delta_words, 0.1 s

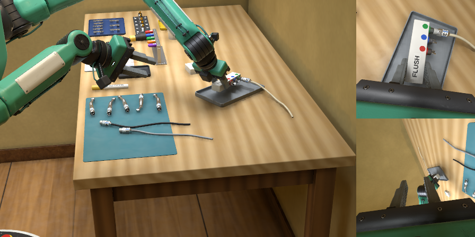R -97 573 1431, 79 43 43, -53 84 13, 34. L 122 803 1841, 36 80 47, 79 1 -62, 34. Camera 846, -1 45 89, 100 3 0

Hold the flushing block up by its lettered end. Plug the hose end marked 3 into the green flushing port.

R right 0 L down 18 away 1 tipaway 0 close 33
